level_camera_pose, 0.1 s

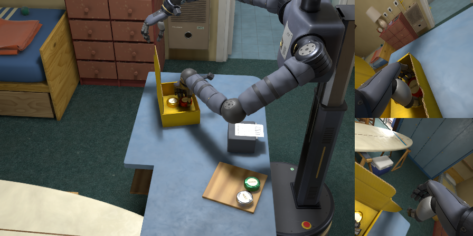R -123 949 1720, -7 100 -1, -99 -7 -14, 28, tips 15 26 124, 21 68 125, 4 68 125, -12 69 122, -28 71 109. L 22 1211 1617, 0 100 0, 23 0 -97, 64, tips 15 -6 124, 21 -86 126, 4 -85 125, -12 -86 122, -28 -86 109. Base. Camera 1236, -1 63 77, 100 2 0
R469737680493600499401493486028t500500500i500500500m500500500r500500500l500500500 L505803654500600500523500403064t500500500i500500500m500500500r500500500l500500500 B500500500

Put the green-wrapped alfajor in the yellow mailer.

R469737680493600499401493486027 L505802654500600500523500403064m500499500r500499500l500497500
